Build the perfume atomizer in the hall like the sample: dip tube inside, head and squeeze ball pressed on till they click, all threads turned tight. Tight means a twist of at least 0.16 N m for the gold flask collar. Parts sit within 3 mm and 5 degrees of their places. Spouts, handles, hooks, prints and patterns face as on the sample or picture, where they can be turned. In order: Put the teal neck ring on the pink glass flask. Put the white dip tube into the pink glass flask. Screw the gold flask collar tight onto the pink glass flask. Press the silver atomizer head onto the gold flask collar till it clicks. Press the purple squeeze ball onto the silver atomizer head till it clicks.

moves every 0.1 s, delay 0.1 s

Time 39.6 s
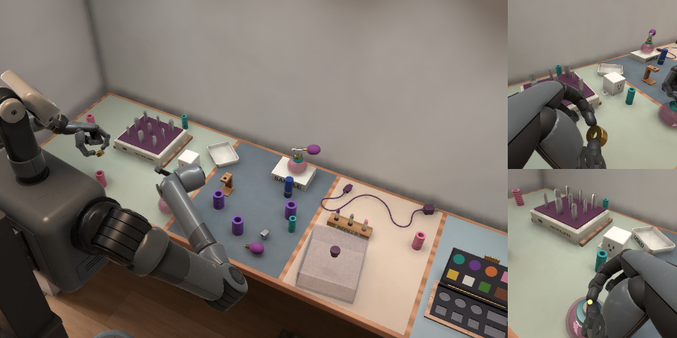C543 R442786533450587500519511598000t517534608i524552609m506545563r486543557e492754423 L383771561543582462434500425009t517473608i525438609m506455564r486457556e282729499

R500501500500499500500t500501500i500499500
Rt500499500i500501500
Rt500498500i500502500
Rt500497500i500503500
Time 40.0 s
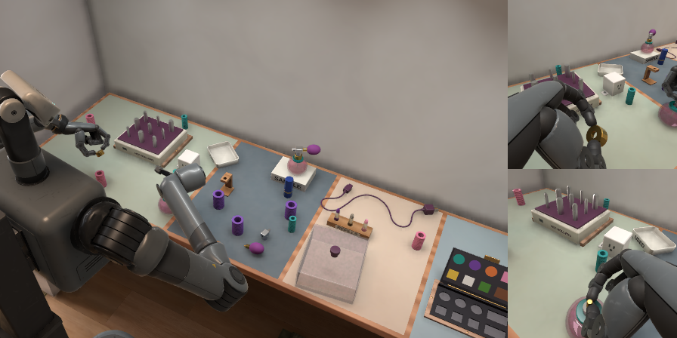C543 R442786533450587499518511598000t517533608i524553609m506545563r486543557e492754423 L383771561543582462434500425009t517473608i525438609m506455564r486457556e282729499

R500498500t500497500i500503500
R502490500t500492500i501511500m500499504r500499504
R505482500500501501500t500489499i501515500m500498507r500499505
R508482498502502504500t500485502i502518500m500499508r500499505
